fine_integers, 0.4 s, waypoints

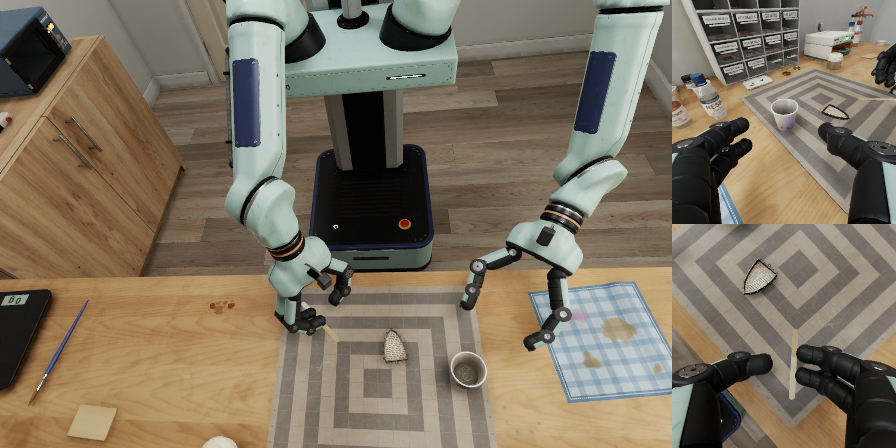R 756 -44 49, 21 21 -96, 70 -71 0, 26, tips 0 -25 158, 15 23 160, -15 25 161. L 787 261 86, 72 -54 -44, -60 -80 0, 89, tips 0 57 177, 15 -55 178, -15 -55 178. Camera 1044 85 744, -57 -14 -81, -5 99 -14
75633,-4379,4896,-27708,-11380,-4182,2630,0,-2474,15844,1517,2333,15970,-1517,2479,16124,78690,26056,8583,22886,-7606,14318,8924,0,5685,17675,1517,-5489,17833,-1517,-5489,17833

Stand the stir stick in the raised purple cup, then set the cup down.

76445,-4987,5606,-28348,-11641,-2453,2623,0,-2441,15810,1517,2290,15994,-1517,2427,16079,78718,25997,8596,22891,-7629,14384,8917,0,5715,17713,1517,-5498,17834,-1517,-5498,17834
